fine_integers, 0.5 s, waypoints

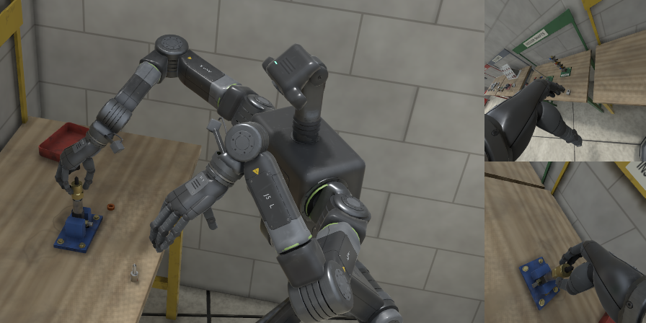R 480 -320 164, 0 0 -100, 100 -5 0, 26, tips 15 26 125, 24 66 126, 6 67 126, -10 43 56, -22 42 51. L 418 244 458, 0 0 -100, -100 0 0, 96, tips 15 12 123, 21 -106 124, 4 -106 125, -13 -107 122, -28 -104 102. Base. Camera 852 1203 1381, -40 -71 -58, -90 43 10
47961,-31985,16351,-22784,-21592,-46,2593,1537,2594,12471,2434,6647,12598,555,6727,12582,-986,4315,5572,-2181,4181,5105,41780,24443,45778,22193,-22159,-3,9600,1504,1200,12308,2109,-10565,12424,399,-10618,12530,-1254,-10692,12153,-2813,-10436,10223,0,0,0

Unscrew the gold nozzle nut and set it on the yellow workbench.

48078,-31964,16350,-30784,-6164,7,3077,1536,2423,12471,2436,6956,12600,555,6917,12583,-986,4115,5972,-2085,3932,5463,41841,24463,45795,22187,-22158,5,9600,1504,1200,12308,2109,-10565,12424,399,-10618,12530,-1254,-10692,12154,-2813,-10436,10223,3,-7,-5
